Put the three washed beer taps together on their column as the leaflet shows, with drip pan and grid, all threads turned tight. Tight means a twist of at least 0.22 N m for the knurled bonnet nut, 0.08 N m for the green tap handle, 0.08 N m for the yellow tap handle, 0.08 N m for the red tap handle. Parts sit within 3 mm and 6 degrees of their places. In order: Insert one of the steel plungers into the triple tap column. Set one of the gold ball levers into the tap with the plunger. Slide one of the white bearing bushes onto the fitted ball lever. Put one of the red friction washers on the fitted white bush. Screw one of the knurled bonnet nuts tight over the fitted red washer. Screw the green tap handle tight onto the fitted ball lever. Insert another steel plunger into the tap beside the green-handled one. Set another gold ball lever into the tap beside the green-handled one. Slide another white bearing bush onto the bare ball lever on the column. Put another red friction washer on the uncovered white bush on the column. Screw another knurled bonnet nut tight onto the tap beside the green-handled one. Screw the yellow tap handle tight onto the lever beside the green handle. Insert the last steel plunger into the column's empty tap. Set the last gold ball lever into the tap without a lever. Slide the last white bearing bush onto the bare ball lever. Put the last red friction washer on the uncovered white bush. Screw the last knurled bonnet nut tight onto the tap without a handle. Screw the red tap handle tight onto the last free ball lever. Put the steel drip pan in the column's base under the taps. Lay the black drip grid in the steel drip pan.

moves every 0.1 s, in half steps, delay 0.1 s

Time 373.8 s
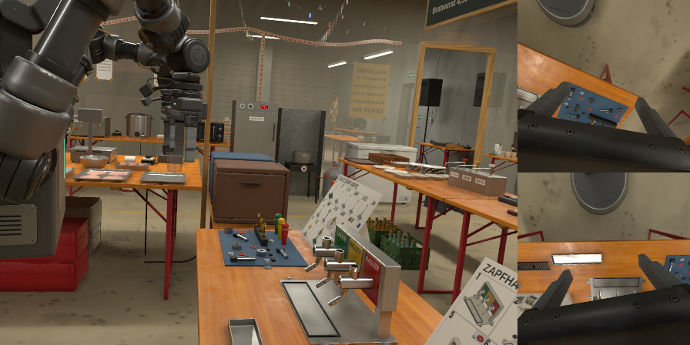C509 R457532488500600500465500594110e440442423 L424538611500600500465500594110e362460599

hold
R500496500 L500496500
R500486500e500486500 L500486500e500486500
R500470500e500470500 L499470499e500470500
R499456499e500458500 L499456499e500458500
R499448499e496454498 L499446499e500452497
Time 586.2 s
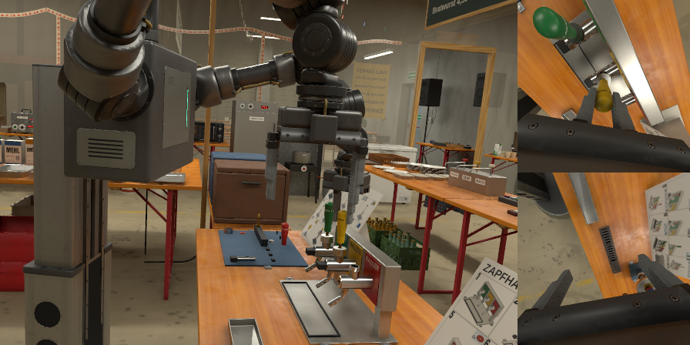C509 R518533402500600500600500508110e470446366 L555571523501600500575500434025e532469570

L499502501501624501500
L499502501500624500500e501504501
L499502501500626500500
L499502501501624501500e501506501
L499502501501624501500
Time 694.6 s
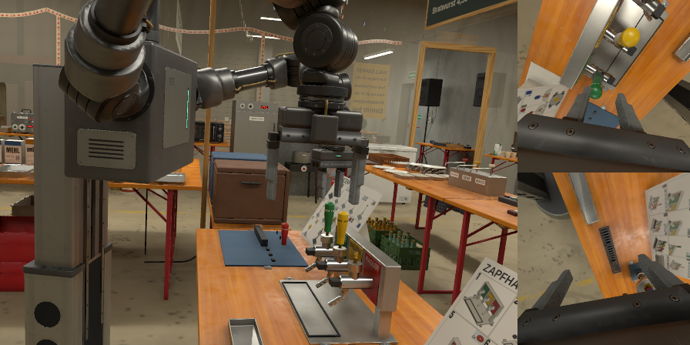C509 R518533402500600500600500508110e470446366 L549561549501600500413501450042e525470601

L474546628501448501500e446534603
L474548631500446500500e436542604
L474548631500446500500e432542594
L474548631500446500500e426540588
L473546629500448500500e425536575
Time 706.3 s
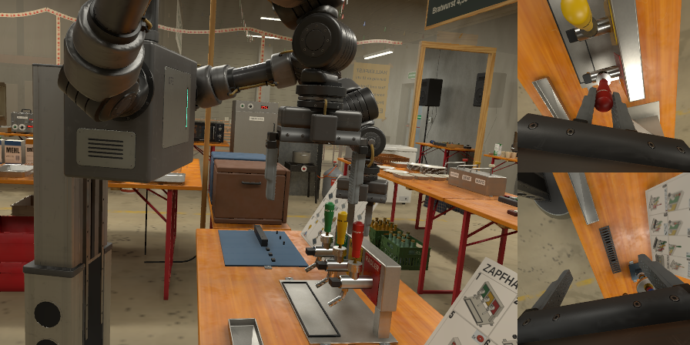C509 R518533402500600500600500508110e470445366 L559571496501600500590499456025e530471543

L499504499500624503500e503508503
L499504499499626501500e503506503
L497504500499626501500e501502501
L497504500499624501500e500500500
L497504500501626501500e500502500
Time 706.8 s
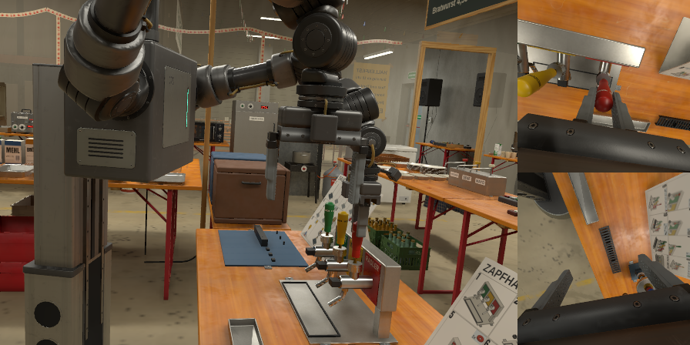C509 R518533402500600500600500508110e470445366 L559571495501600500501500400025e530471543

L497504500501626501500e501506501
L499504501500624503500e500500500
L499504501500626503500e500500500
L499504501501624501500e501506501
L499504501500626500500e503508500
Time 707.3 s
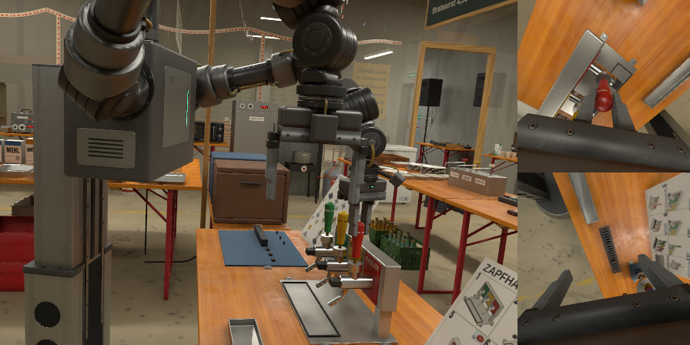C509 R518533402500600500600500508110e470445366 L559571495501600500410500456025e530470543

L499504501501626501500e501504501
L499504501501618501500e500502497
L499504501501574501500
L500504503500530500510
hold
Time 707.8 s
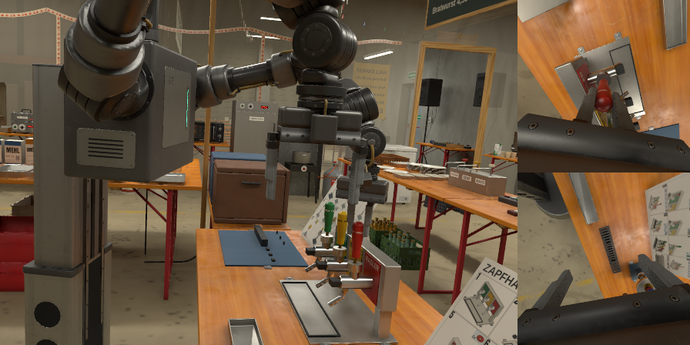C509 R518533402500600500600500508110e470445366 L559571495501600500409500542025e530471543

hold
L500500500
L500498500501492501500
L499498499500452500500
L499500499500408500500
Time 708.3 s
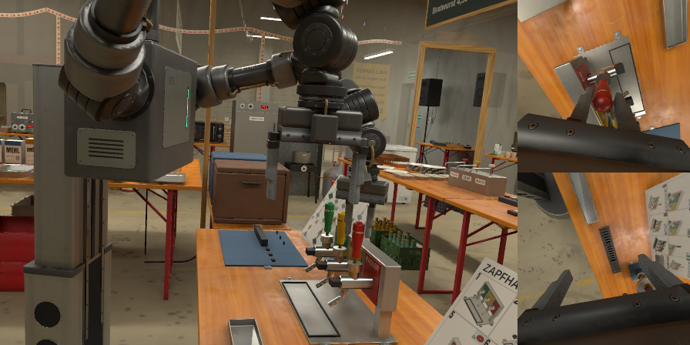C509 R518533402500600500600500508110e470445366 L559571496500600500408500538035e530471543

L501500501500384500500
L501500501500378500500
L501500501500376500500
L500500500500378500500
L497500500500378500500
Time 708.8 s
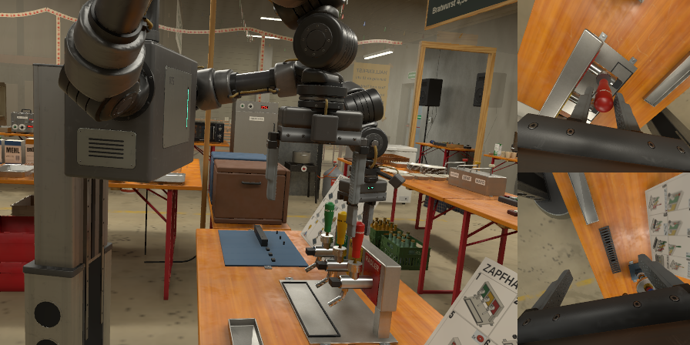C509 R518533402500600500600500508110e470445366 L559571496500600500420500439035e532478546

L499500499500378500500e503512503
L500502500500380500500e499494499
L500500500501380499500
L499500501500378500500e500500500
L499500501500378500500e500498500
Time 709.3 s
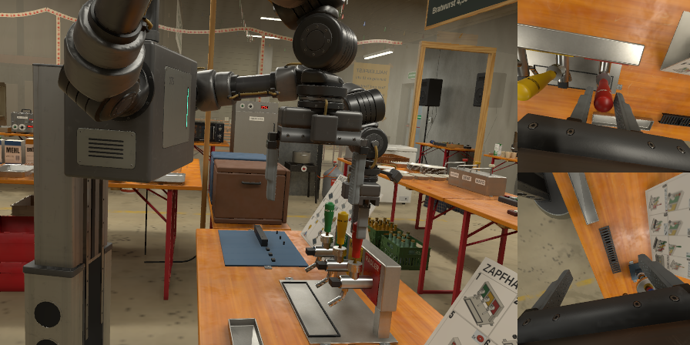C509 R518533402500600500600500508110e470445366 L559572495500600500517500401035e533482547

L501498501500378500500e500500500
L500500500500378500500e500500500
L500500500500380500500e500500500
L499500499500380500500e500500500
L500500500500378500500e499496499
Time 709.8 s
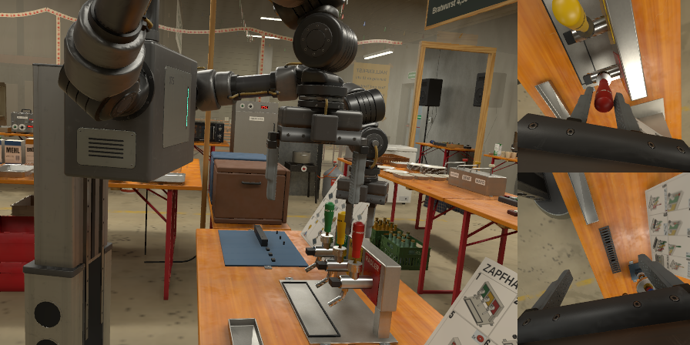C509 R518533402500600500600500508110e470445366 L559572495500600500595500470035e533481547

L499500501500376500500e500500500
L499498501500378500500e500500500
L499500501500378500500e500500500
L500500500500378500500e501506501
L500500500500384500500
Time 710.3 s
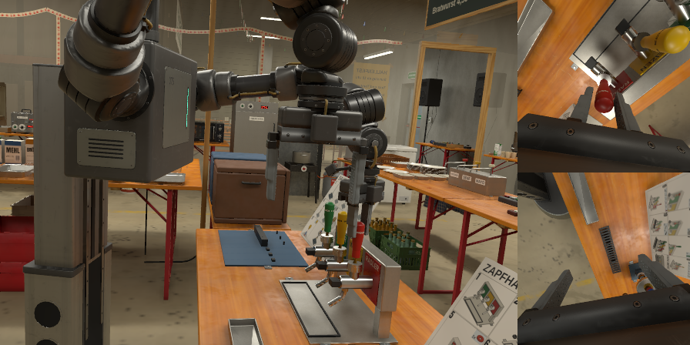C509 R518533402500600500600500508110e470445366 L559571496500600500570500571035e533481547

L500500500500428500500
L500500500500472500492
hold
L500500500500500500492
L499500501500500500492
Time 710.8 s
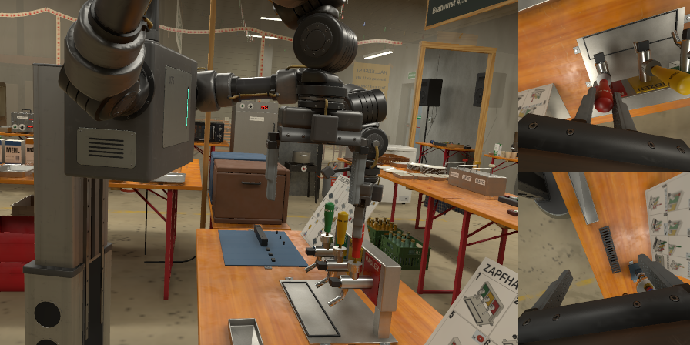C509 R518533402500600500600500508110e470445366 L559571495500600500533500594027e533484547

hold
L500500500500502500492
L500500500500510500500
L500500500500550500500
L500500500500594500500e495472494
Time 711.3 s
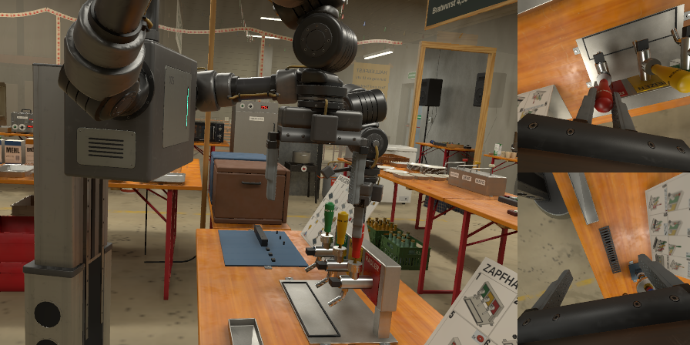C509 R518533402500600500600500508110e470445366 L559571495500600500539500592025e533484547

L500500500500618500500
L500500500500622500500
L500500500500624500500
L500500500500626500500e491468487
L500500500500626500500
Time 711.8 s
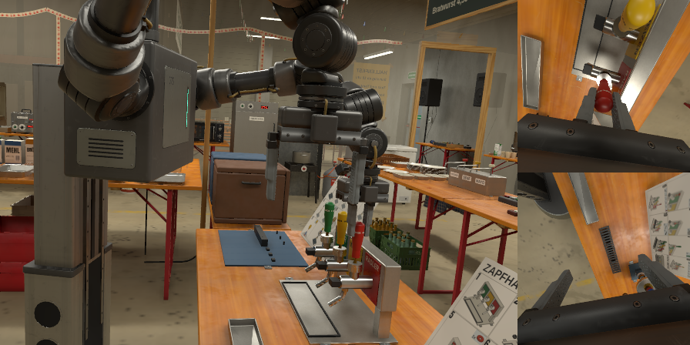C509 R518533402500600500600500508110e470445366 L559572496500600500599500511025e532477546

L499500499500624500500
L499500499500624500500
L500500500500624500500e497492497
L500500500500626500500e501502504
L500500500499626501500e501502504
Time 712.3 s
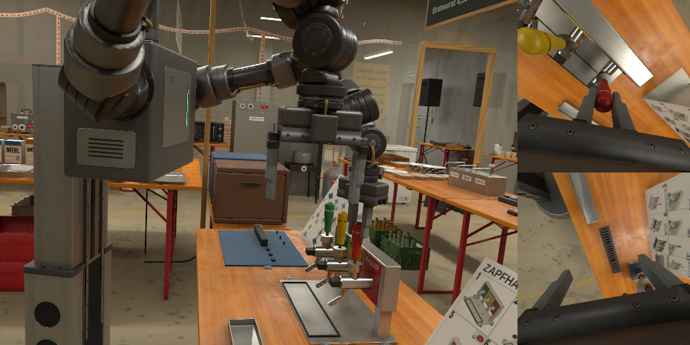C509 R518533402500600500600500508110e470445366 L559572495500600501554500416025e530471542

L499500501499624501500e500498503
L499500501500622500500e500498503
L499500499500624500500e501502504
L500500500500626500500e501502501
L500500500499624501500e501502501
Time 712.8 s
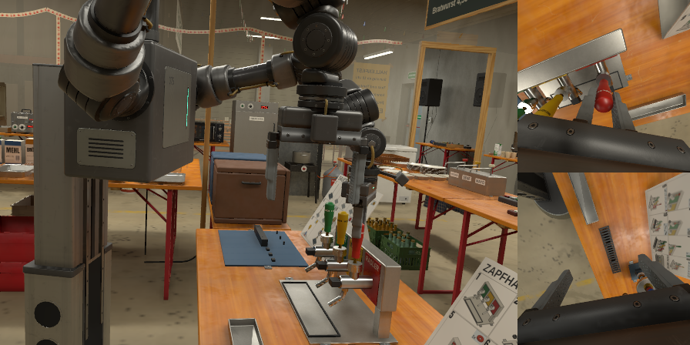C509 R518533402500600500600500508110e470445366 L559572495501600500448501414025e530471543

L499500501499626501500e501502501
L499500501500624500500e501502501
L499500501500624500500e499496499
L500500500501624501500e499500496
L500500500501616501500e500504500
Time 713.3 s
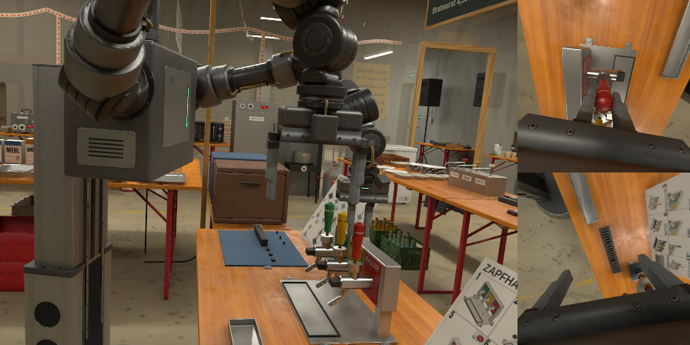C509 R518533402500600500600500508110e470445366 L559572495500600500400500509025e530471543

L499500501500576500500
L499500501
hold
hold
L500500500501500501510
hold
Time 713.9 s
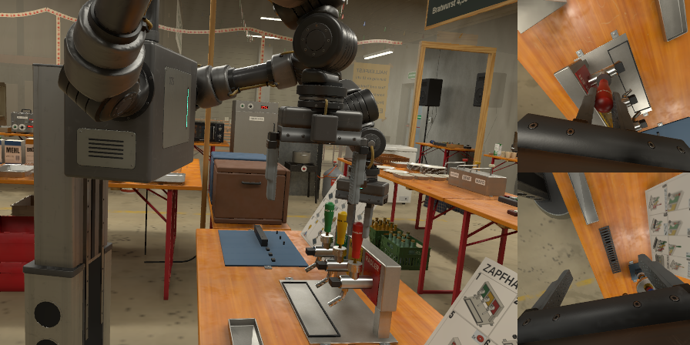C509 R518533402500600500600500508110e470445366 L559572495501600500414501551025e530471543

hold
hold
L499500501500474500500
L500500500499426499500
L500500500500390500500
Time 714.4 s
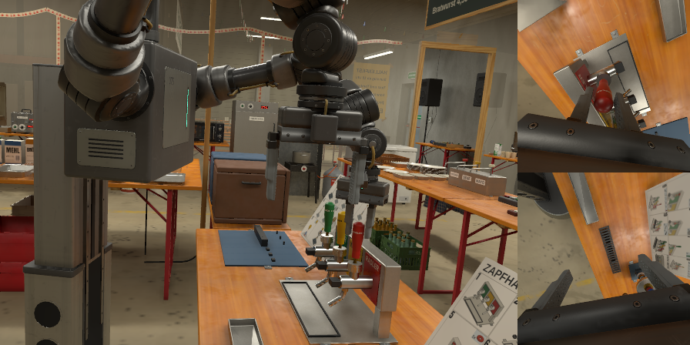C509 R518533402500600500600500508110e470445366 L559572495500600500411500546035e530472543

L499500501500378500500
L500500500500378500500
L500500500500376500500
L500500500500374500500
L500500500500374500500e503512503
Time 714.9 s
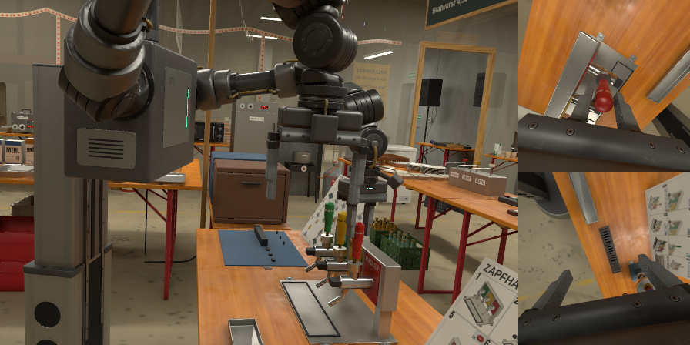C509 R518533402500600500600500508110e470445366 L559572495500600500416500446035e533480546

L499500501500376500500e500498500
L499498501501376499500e500500500
L499500501501378499500e500502500
L500500500500376500500e500502500
L500500500500376500500e500502500
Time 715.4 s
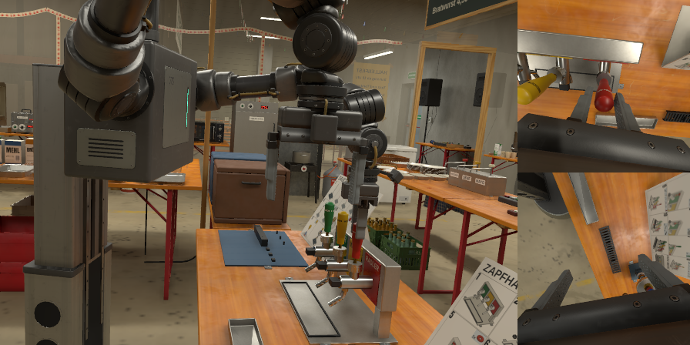C509 R518533402500600500600500508110e470445366 L559572496500600500512500401035e533482547

L500500500500374500500e500500500
L500500500500376500500e499494499
L500498500500374500500e500500500
L499500499500376500500e500502500
L500500500500376500500e500500500
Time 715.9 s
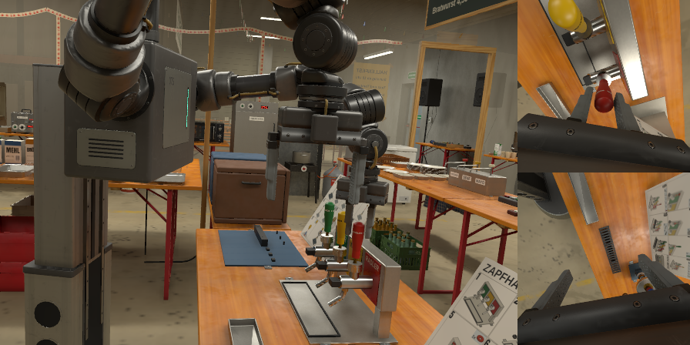C509 R518533402500600500600500508110e470445366 L559572495500600500595500467035e533482547

L500500500500376500500e500500500
L500500500500376500500e500500500
L499500501500374500500e500500500
L499498501500374500500e500498500
L500498500500404500500
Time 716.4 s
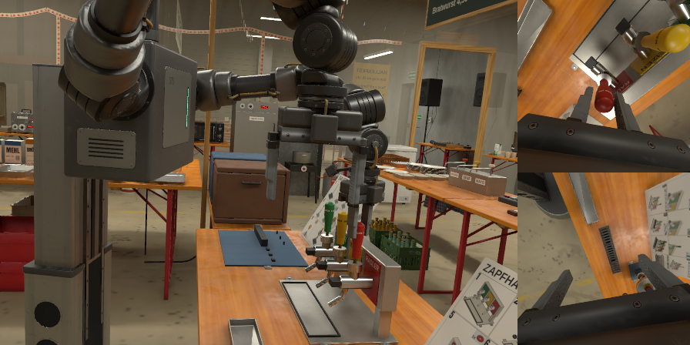C509 R518533402500600500600500508110e470445366 L559572495500600500571500571035e533482547

L500500500500450500500
L500502500500486500492
hold
hold
L499500501500500500492
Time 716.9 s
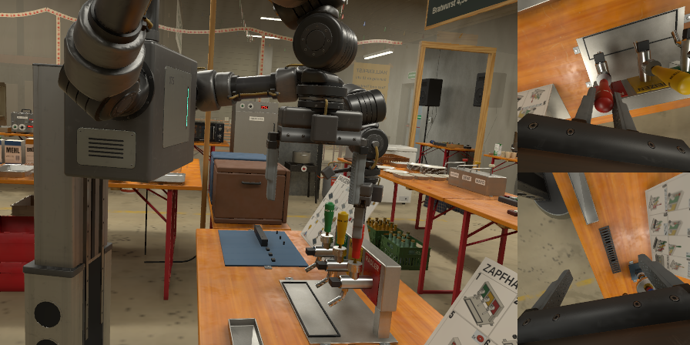C509 R518533402500600500600500508110e470445366 L559572495500600500533500594027e533483547

hold
hold
L500500500500526500500
L500500500500574500492
L500500500500612500500e493470493
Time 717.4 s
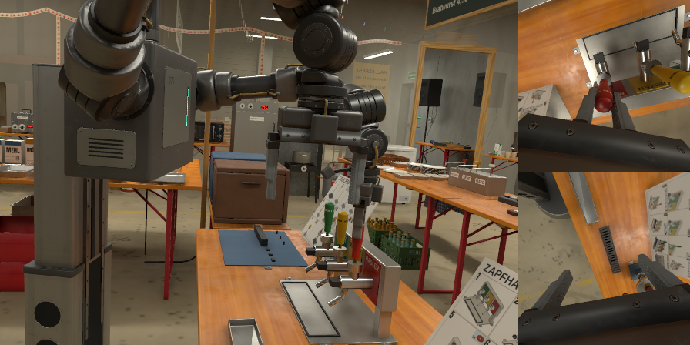C509 R518533402500600500600500508110e470445366 L559572495500600500539500592026e533482547

L500500500500624500500
L500500500500624500500
L500500500500624500500
L500500500500624500500e489466485
L500500500500624500500e491474487
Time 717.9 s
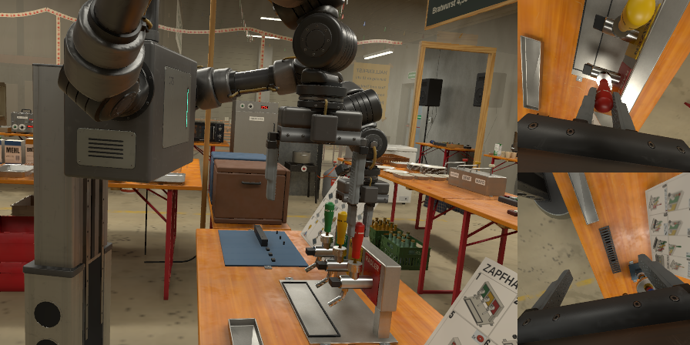C509 R518533402500600500600500508110e470445366 L559572496500600500599500512025e531475545

L499500499500626500500e495486494
L499500499500624500500e497494497
L500500500500624500500e499496499
L500500500499624501500e501502504
L500500500499624501500e501502504
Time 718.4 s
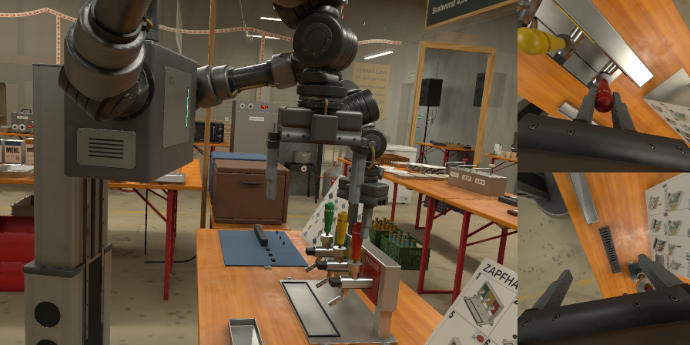C509 R518533402500600500600500508110e470445366 L559572495500600501554500416025e530471542

L500500500500622500500e500500503
L499500501500624500500e501500504
L499500501499626501500e501500504
L500500500499624501500e501502504
L500500500500624500500e500500500
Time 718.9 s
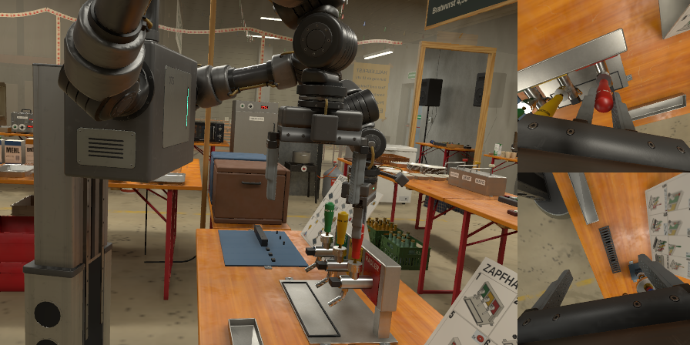C509 R518533402500600500600500508110e470445366 L559572495500600500448500415025e530472543

L499500499500624500500e500500500
L500500500500624500500e501502501
L500500500499626501500e501502501
L500500500499624501500e500498500
L499500501500598500500e499496499
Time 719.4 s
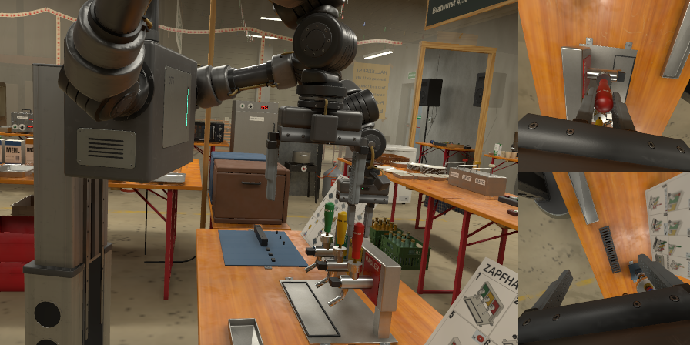C509 R518533402500600500600500508110e470445366 L559572495500600500400500509025e530472543

L499500501500552500500
hold
hold
hold
L500500500500500500510
hold
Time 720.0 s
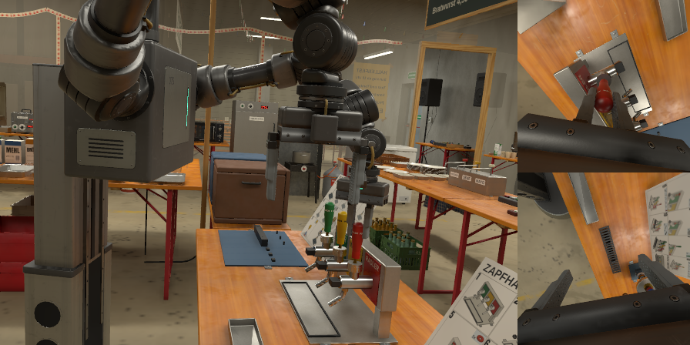C509 R518533402500600500600500508110e470445366 L559572496500600500414500552026e530471543

hold
hold
L500500500500472500500
L499498499500426500500
L500498500500390500500
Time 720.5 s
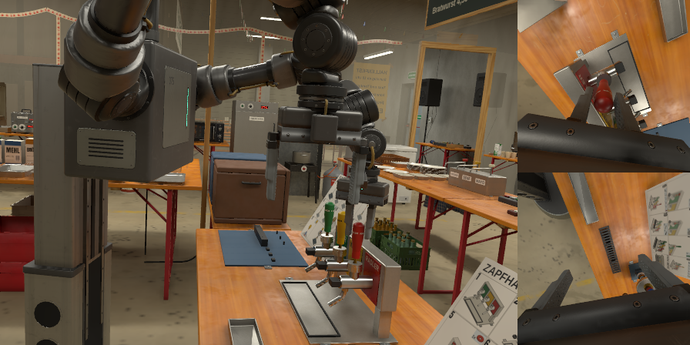C509 R518533402500600500600500508110e470445366 L559572495500600500411500546036e530472543

L499500501500378500500
L499502501500376500500
L500502500500376500500
L500500500500376500500
L500500500500376500500e504520504
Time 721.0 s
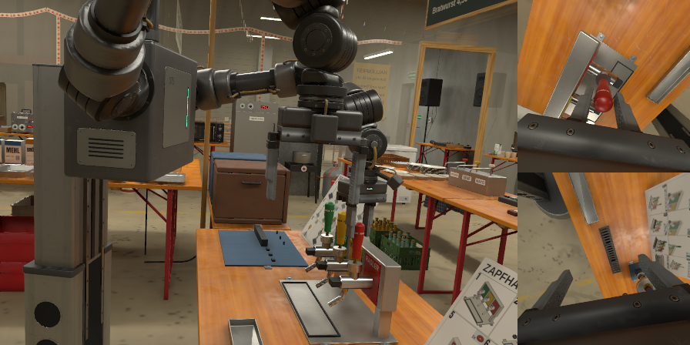C509 R518533402500600500600500508110e470445366 L559572495500600500416500445036e533479546

L499500501500376500500e501506501
L499498501500376500500e500500500
L500498500500376500500e499494499
L500500500500374500500
L500500500500374500500e500502497
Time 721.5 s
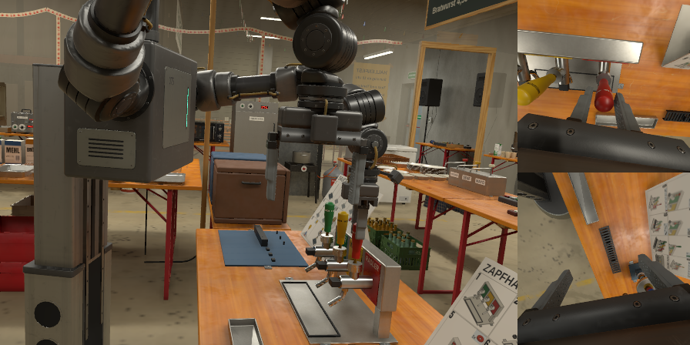C509 R518533402500600500600500508110e470445366 L559572496500600500512500401036e533482547

L499502501500376500500e499494496
L500500500500378500500e499494496
L499498499500378500500e500502500
L500498500500376500500e500500500
L500500500500374500500e500502500
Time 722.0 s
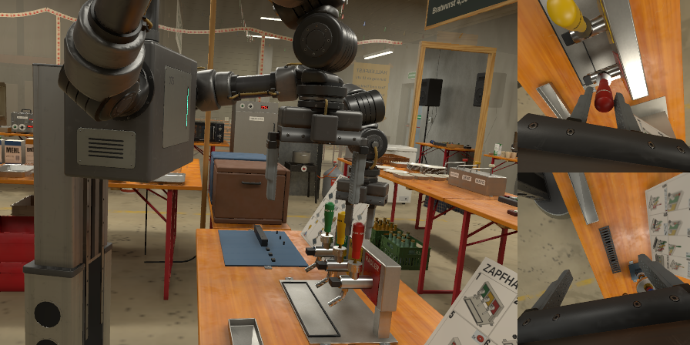C509 R518533402500600500600500508110e470445366 L559572495500600500594500467036e533482547

L500500500500376500500e500500500
L499500501500376500500e500500500
L499498501500376500500e501502504
L499500501500376500500e500502500
L500502500500402500500
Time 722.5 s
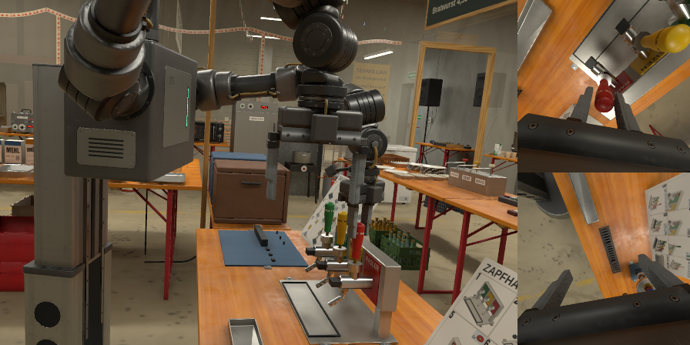C509 R518533402500600500600500508110e470445366 L559572495500600500571500571036e533482547

L500500500500450500500
L500500500500486500492
hold
hold
L500500500500500500492
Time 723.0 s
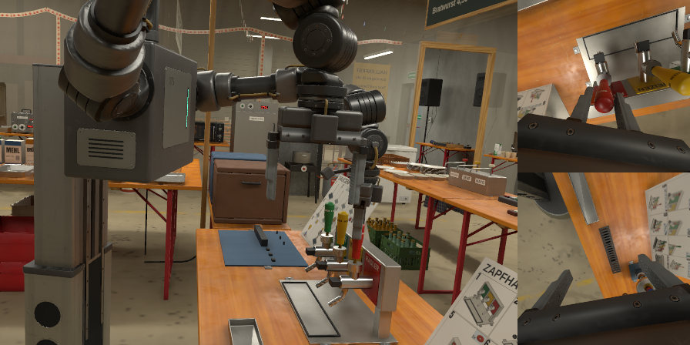C509 R518533402500600500600500508110e470445366 L559572495500600500533500594032e533483547

L500500500500500500492
hold
hold
L500500500500500500492
L500500500500528500500e497484497
L500500500500574500500
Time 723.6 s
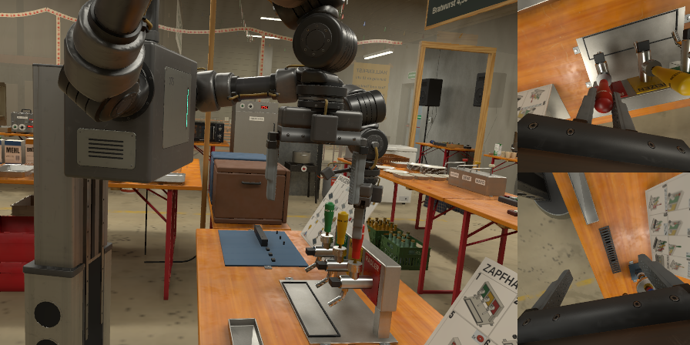C509 R518533402500600500600500508110e470445366 L559572495500600500534500594026e533483547

L500500500500610500500
L500500500500622500500
L500500500500624500500e492470491
L500500500500624500500
L500500500500626500500
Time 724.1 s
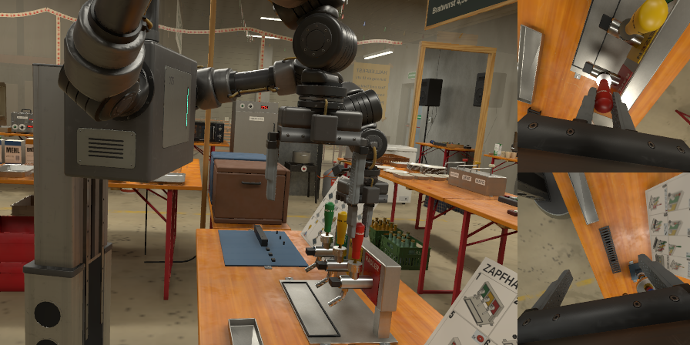C509 R518533402500600500600500508110e470445366 L559572496500600500597500522026e532477545

L500500500500624500500
L500500500500624500500e496488496
L499500499500624500500
L500500500500626500500e500500500
L500500500499624501500e503504506
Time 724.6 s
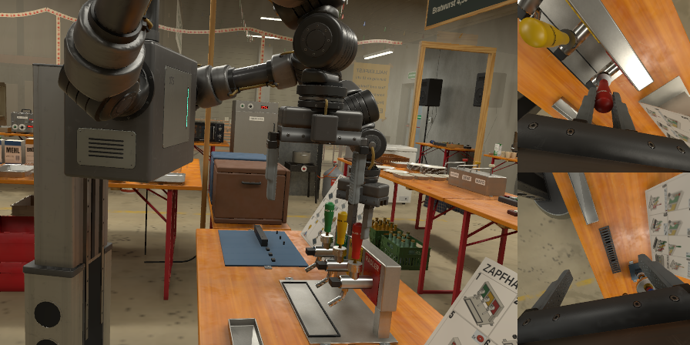C509 R518533402500600500600500508110e470445366 L559572495500600501563500422026e530472542

L500500500499624501500e503504506
L500500500499622501500e501502504
L497500500500626500500e500500503
L497500500500626500500e500500503
L499500501499626501500e501500504
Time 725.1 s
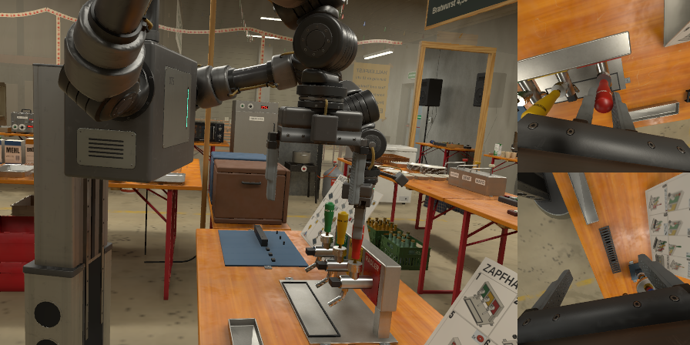C509 R518533402500600500600500508110e470445366 L559572495501600501458501409026e530472542

L500500500500624503500e500500500
L499500501499624501500e500498500
L499500501500624500500e500500500
L499500501500624500500e501502501
L500500500501624501500e500502497
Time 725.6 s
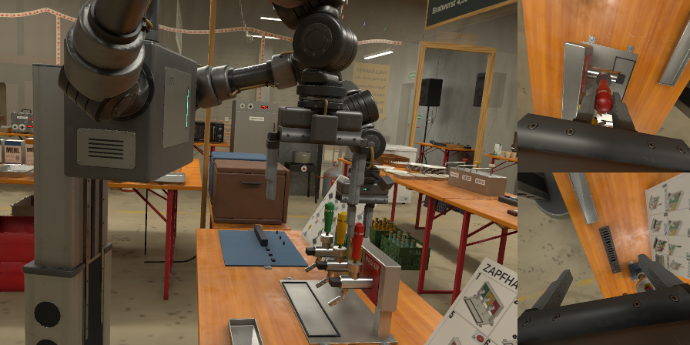C509 R518533402500600500600500508110e470445366 L559572495501600500400501497026e530472543

L500500500501600501500e501504501
L500500500500554500500
hold
hold
hold
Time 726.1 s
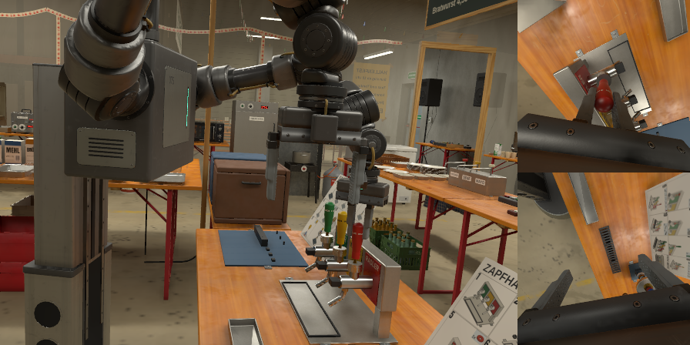C509 R518533402500600500600500508110e470445366 L559572495500600500414500551026e530472543

L499500501500496500500
L499500501500466500500
L500500500500440500500
L500500500500452500500
L500500500500478500510
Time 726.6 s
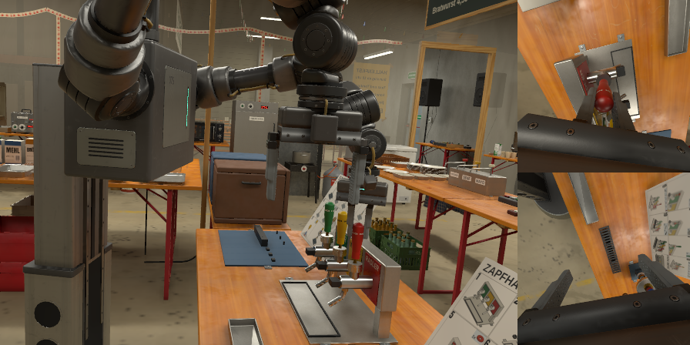C509 R518533402500600500600500508110e470445366 L559572495500600500403500526025e531474544

hold
hold
hold
hold
hold
R497516508e509518495 L499488501
